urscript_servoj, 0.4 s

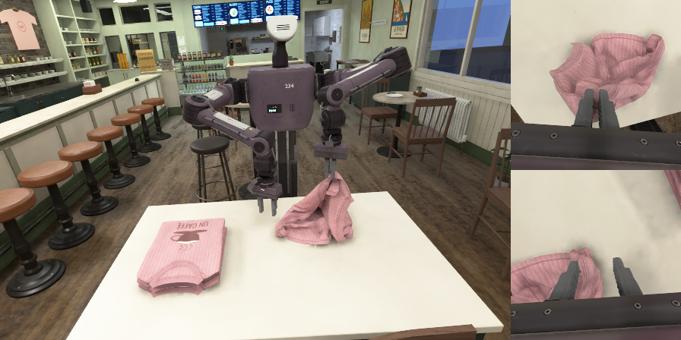R joints 89 23 -111 94 -69 -2 9, 457 -74 133, 0 0 -100, -47 -88 0, 45. L joints 117 38 -118 112 -72 16 -40, 446 161 276, -1 0 -100, -36 -93 0, 7. Torso joints 832. Base. Camera 1413 -32 752, -91 -7 -42, -5 100 -7
servoj([1.5522, 0.3928, -1.9298, 1.6367, -1.2056, -0.0412, 0.1542]) # right
rq_move(150) # right
servoj([2.0447, 0.6680, -2.0619, 1.9536, -1.2608, 0.2739, -0.7000]) # left
rq_move(238) # left
set_torso([0.832])
set_base([0.000, 0.000, 0.0000])

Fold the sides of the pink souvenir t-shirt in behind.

servoj([1.4944, 0.2881, -1.9438, 1.5237, -1.1703, -0.0587, 0.1363]) # right
rq_move(141) # right
set_base([0.000, 0.000, -0.0005])
